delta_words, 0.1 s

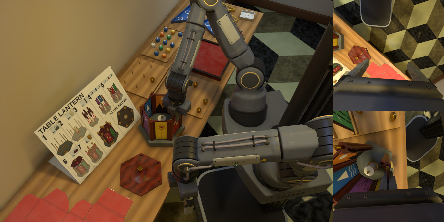R 40 1043 775, 0 100 0, 86 0 -51, 3. L 50 864 368, 0 100 0, 20 0 -98, 110. Base. Camera 1987, 0 79 61, 100 0 0

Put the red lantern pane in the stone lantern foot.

R right 0 tipaway 0 open 15 L right 0 tipaway 0 B500500500
